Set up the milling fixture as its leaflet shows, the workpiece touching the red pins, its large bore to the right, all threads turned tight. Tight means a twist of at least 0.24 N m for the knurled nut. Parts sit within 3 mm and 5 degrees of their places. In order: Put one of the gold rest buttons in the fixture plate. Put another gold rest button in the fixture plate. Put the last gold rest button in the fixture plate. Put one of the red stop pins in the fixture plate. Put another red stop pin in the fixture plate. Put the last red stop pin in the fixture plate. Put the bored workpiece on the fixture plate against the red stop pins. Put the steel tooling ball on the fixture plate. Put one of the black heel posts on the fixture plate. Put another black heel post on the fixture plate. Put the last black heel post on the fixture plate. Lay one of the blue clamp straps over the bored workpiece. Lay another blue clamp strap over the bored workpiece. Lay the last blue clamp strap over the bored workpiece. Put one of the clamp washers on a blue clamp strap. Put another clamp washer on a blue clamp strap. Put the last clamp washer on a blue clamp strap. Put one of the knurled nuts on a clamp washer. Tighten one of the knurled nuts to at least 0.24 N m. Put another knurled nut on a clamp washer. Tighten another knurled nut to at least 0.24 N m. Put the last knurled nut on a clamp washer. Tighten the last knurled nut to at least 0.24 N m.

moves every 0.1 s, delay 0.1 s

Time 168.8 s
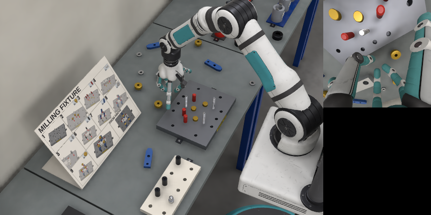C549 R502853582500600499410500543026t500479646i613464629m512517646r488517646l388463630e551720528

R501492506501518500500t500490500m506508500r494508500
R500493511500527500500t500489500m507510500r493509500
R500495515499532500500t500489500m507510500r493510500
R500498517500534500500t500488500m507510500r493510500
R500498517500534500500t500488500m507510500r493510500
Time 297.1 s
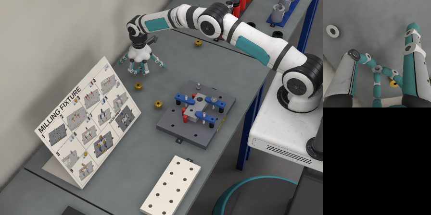C549 R469864623500600500486500401020t500482632i599468641m511515632r490514632l400467640e542753570

R525464474500494500500
R529472468499494500500
R531480465499494499500
R533485464500494499500
R534490463500494499500
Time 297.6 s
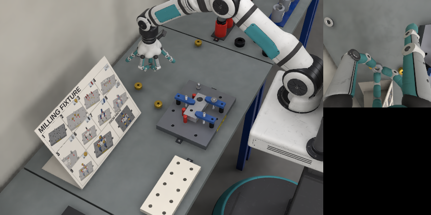C549 R483847606500600500498500400020t500482632i598468641m511515632r490514632l400467640e552721559

R535494462499494499500
R535497462499494500500
R534498462500494500500
R535498462500495499500
R535499462499495499500
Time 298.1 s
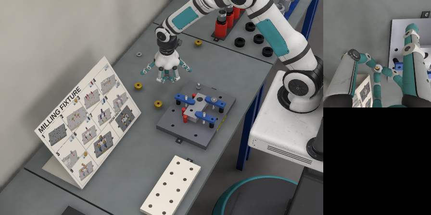C549 R500845588499600501509501400020t500482632i598468641m511515632r490514632l400467640e560708550

R534500463499494500500
R531501466499494500500
R523506476500496500500
R514511487500498500500
R506510494499499499500
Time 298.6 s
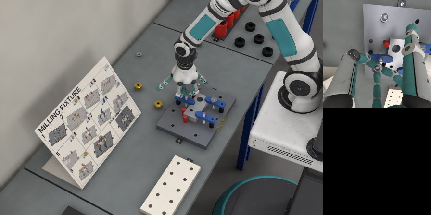C549 R516846569499600501518501402020t500482632i598468641m511515632r490514632l400467640e568700542

R502506499
hold
hold
hold
R501499500
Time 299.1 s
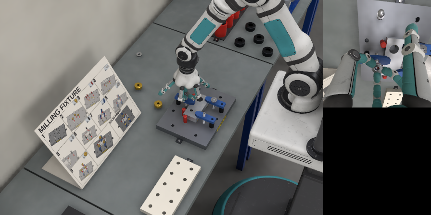C549 R517849568500600500519500402020t500482632i598468641m511515632r490514632l400467640e566701542

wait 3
R501500501
R501502502
R501503502
R501504501
R501504500
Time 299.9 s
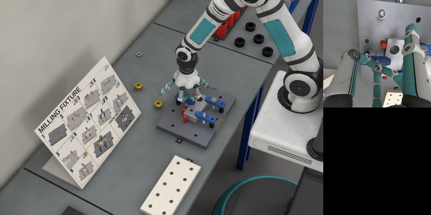C549 R517850568500600500519500402020t500482632i598468641m511515632r490514632l400467640e565702543

R501504500
R501504500
R502504500
R502504500
R501504500
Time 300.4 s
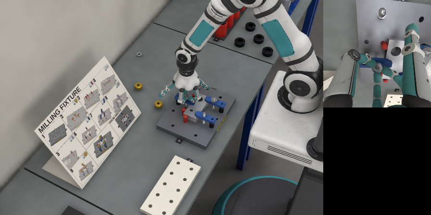C549 R517853568500600500519500402020t500482632i598468641m511515632r490514632l400467640e563703544

R501504500
R501503500
hold
hold
hold
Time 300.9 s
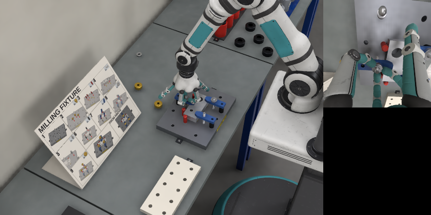C549 R517855568500600500519500402020t500482632i598468641m511515632r490514632l400467640e562704544

Rt500503498i501500499m498498498r501498499
Rt500499500i501500500m500499500r500499500
Rm500501500r500501500
Rt500499500m501501500r500501500
Rt500499500
Ri499500500m501501500r499501500
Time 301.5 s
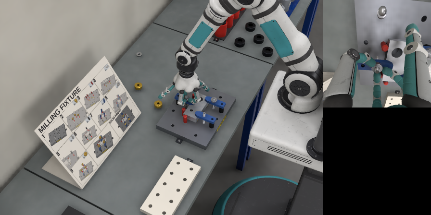C549 R517855568500600500519500402023t500481632i598468641m512516632r489515632l400467640e562704544

Rt500495499i500500501m503504499r497505499l499500499
Rt500494500i508497494m503505500r496505500l494498495
Ri511496492m502504500l495498496
Ri512496491m501502501l488496490
R501497500i509497493
R501493500i506498495
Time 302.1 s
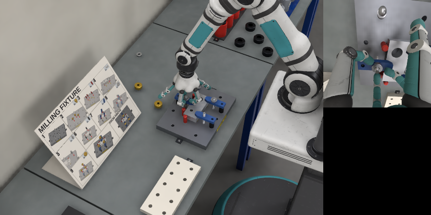C549 R517855568500600500519500402035t500474632i607465635m515521632r485520632l397467638e562704544

R501485501l493498494
R500475503500500501500l496499496
R495474512l496499496
R488481524i501500499l497499497
R485492527l498499498
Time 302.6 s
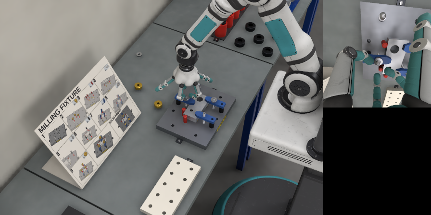C549 R516846570499600500519500402036t500474632i612463630m515521633r485521632l390464632e568700542

R489502520
R495506511l496499496
R499505504
R501503501
hold
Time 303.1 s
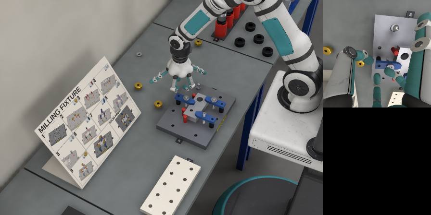C549 R511846579500600500519500402036t500474632i613463629m515521633r485521632l390464632e565703547

hold
R501499500
hold
B503498500
B512494500
B524488500
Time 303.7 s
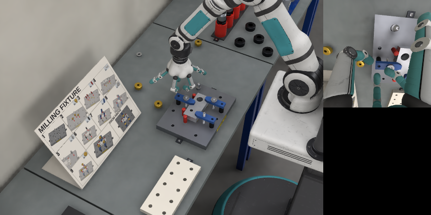C549 R511846579500600500519500402036t500474632i613463629m515521633r485521632l389464631e564703547

B531484500
B530485500
B522489500
B510495500
hold
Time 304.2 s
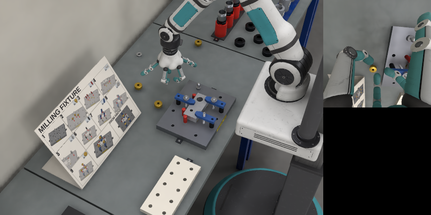C549 R501847592500600499519499402036t500474632i613463629m515521633r485521632l389464631e555704559

hold
hold
hold
hold
hold
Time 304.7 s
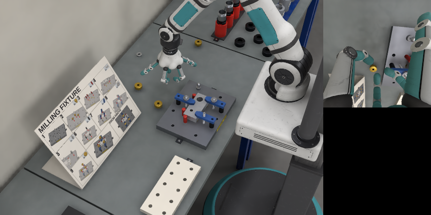C549 R501847592500600500519500402036t500474632i613463629m515521633r485521632l389464631e555704559

hold
R498499506500505500500m500501500r500501500
R493499513500511500500
R487500524500520500500
R482499533500529500500
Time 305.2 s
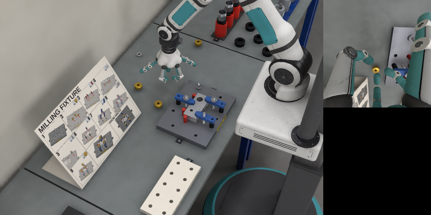C549 R499847595500600500511500401036t500474632i613464629m515521633r485521632l389464631e554705561

R479499538500534500500
R478499540500535500500
R478499541500536500500
R478499541501536500500
R478500541501536500500
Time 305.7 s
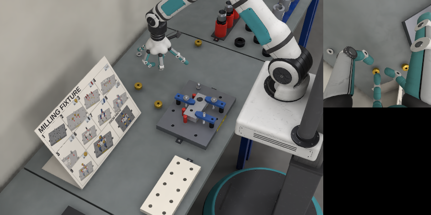C549 R488847615500600499452499413036t500474632i613464629m515522633r485521632l389464631e548715571

R477500540501535501500
R476501541501534501500
R476504542500531501500
R478510540500519500500
R479514538
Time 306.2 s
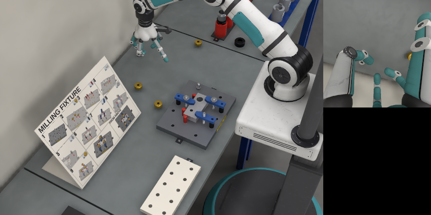C549 R475848638500600500409500459036t500474632i613464629m515522633r485521632l389464631e542732582

R482523532
R485533526
R491534517
R496529508
R499519502
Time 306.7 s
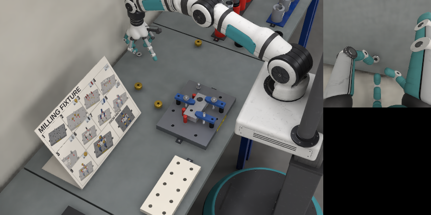C549 R466862654501600499407501465036t500474632i613464629m515522633r485521632l389464631e536762590

R501511500501500501500
R500503500
R501501499
hold
hold
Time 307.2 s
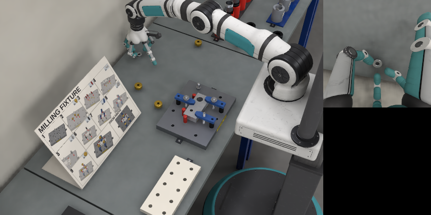C549 R466868654500600500407500464036t500474632i613464629m515522633r485521632l389464631e536768591

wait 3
R501498499
hold
hold
R501500499
R500503499
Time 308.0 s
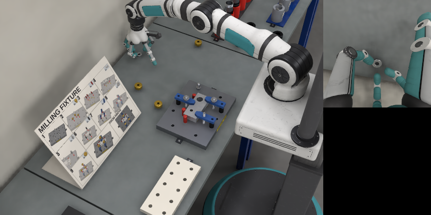C549 R466868654500600500407500464036t500474632i613464629m515522633r485521632l389464631e536767591

R500507499
R500509499
R500509500
R501507500
R501504499
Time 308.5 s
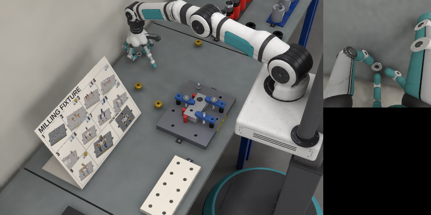C549 R465873654500600500407500464036t500474632i613464629m515522633r485521632l389464631e536772590

hold
hold
Rt500502500m499498500r501499500l498499498
R502499500t500505500m497496500r503496500
hold
Rt500504500m497496500r503496500
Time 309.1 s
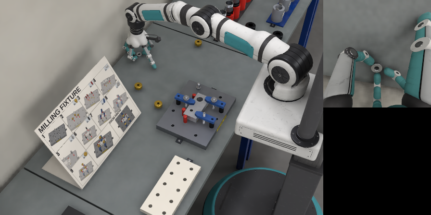C549 R465873654500600500407500464031t500477632i613464629m514519633r486520632l389464631e536773590

R501499499t500504500m497496500r503496500
Rt500504500m497496500r503496500
Rt500504500m497496500r503496500
Rt500499500m501500500r501498500
Rt500502498i499500501m499498498r501498498l499500499
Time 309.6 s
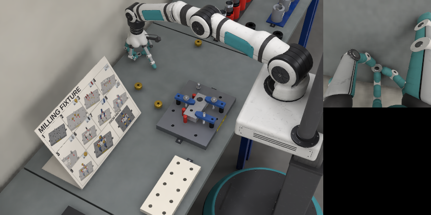C549 R465873654500600500407500464021t500481633i613464629m511516633r489515633l389464631e536773591

Rt500505496i495501504m498496496r502496496l502501502
Rt500508495i494502505m496494496r503495496l505502505
Rt500507496i494502505r503496497l507502506
Ri494502505l508502506
Ri494502505
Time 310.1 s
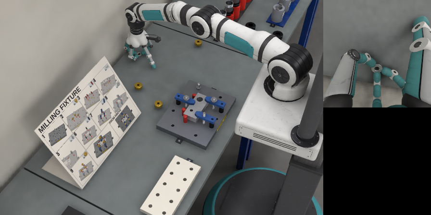C549 R465873654500600500407500464020t500482632i608465633m511515632r489514632l392465634e536773591

Ri494502505l507502505
R501499499i494502505
R501495499i494502505r504496497l506502504
R502490498i494502505l506502504
R503481497l506502504
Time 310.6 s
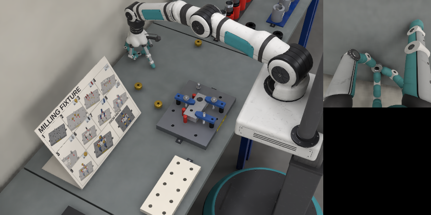C549 R465872654500600500407500464020t500482632i602467638m511515632r490514632l398467638e536772590

R504475494l507502504
R509479484
R514487474l505502503
R516492471l505502502
R515498474
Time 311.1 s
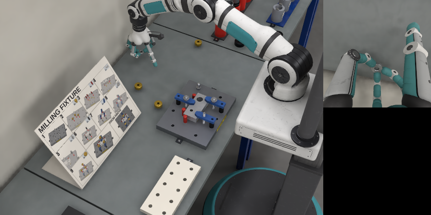C549 R469863646500600500407500464020t500482632i599468640m511515632r490514632l406470643e537753588

R511504480
R506506490l502500501
R502504497
hold
hold
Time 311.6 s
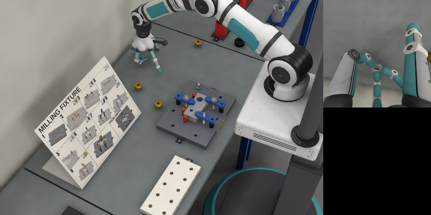C549 R473865639500600500407500464020t500482632i599468640m511515632r490514632l411471645e537744585

hold
R501499500 B494500500
B480501500
B465503500
B457504500
B459503499
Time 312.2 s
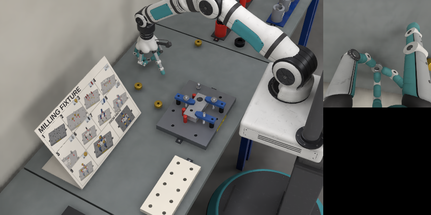C549 R479866636501600500407500464020t500482632i599468640m511515632r490514632l411471645e544744581

B471502499
B488501500
hold
hold
hold
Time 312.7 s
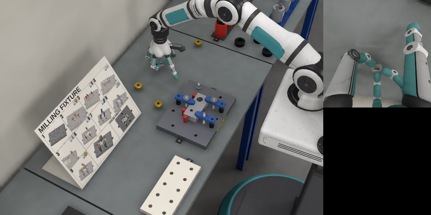C549 R490865629500600500407500464020t500482632i599468640m511515632r490514632l411471645e555745575

hold
hold
hold
hold
R501494500
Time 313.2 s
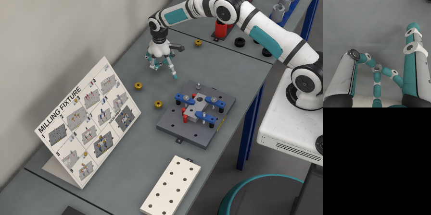C549 R490865629500600500407500465020t500482632i599468640m511515632r490514632l411471645e555745575

R501487499500502500500
R503477497500506500500
R505471492500511500500
R510467483500514500500
R515468473500517500500
